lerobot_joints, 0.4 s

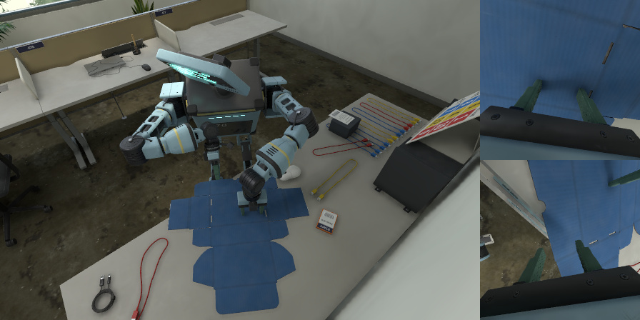R joints 126 27 -89 138 -113 96 18, 402 -66 45, 47 6 -88, 88 2 47, 56. L joints 141 12 -117 74 -66 73 -126, 595 69 15, 2 0 -100, 1 100 0, 64. Torso joints 326. Base. Camera 1103 3 912, -67 4 -74, 9 99 -4
{"right_j1.pos": 125.8, "right_j2.pos": 27.2, "right_j3.pos": -88.5, "right_j4.pos": 138.0, "right_j5.pos": -113.2, "right_j6.pos": 95.9, "right_j7.pos": 17.6, "right_grip.pos": 51, "left_j1.pos": 140.6, "left_j2.pos": 12.0, "left_j3.pos": -117.5, "left_j4.pos": 74.3, "left_j5.pos": -66.4, "left_j6.pos": 72.9, "left_j7.pos": -126.0, "left_grip.pos": 58, "t1.pos": 326.3, "forward.pos": 0.0, "left.pos": 0.0, "turn_left.pos": 0.0}

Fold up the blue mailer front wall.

{"right_j1.pos": 125.6, "right_j2.pos": 27.5, "right_j3.pos": -89.7, "right_j4.pos": 140.1, "right_j5.pos": -116.1, "right_j6.pos": 96.6, "right_j7.pos": 19.4, "right_grip.pos": 51, "left_j1.pos": 140.7, "left_j2.pos": 11.8, "left_j3.pos": -117.2, "left_j4.pos": 77.2, "left_j5.pos": -66.6, "left_j6.pos": 72.5, "left_j7.pos": -124.9, "left_grip.pos": 59, "t1.pos": 326.1, "forward.pos": -0.1, "left.pos": -0.1, "turn_left.pos": 0.0}
